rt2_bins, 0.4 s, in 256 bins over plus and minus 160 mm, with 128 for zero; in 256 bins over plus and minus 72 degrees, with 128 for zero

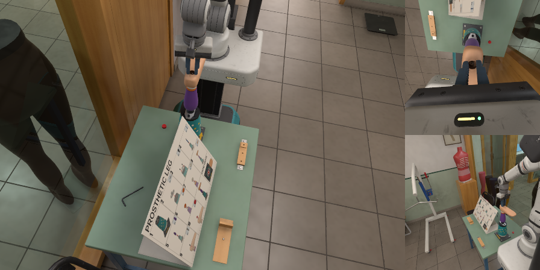R 381 -20 399, -1 -1 -100, 17 -99 1, 15. Base. Camera 1109 108 1105, -56 -5 -82, -19 98 6

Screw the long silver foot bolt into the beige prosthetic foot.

0 128 128 134 128 128 128 186 128 128 128
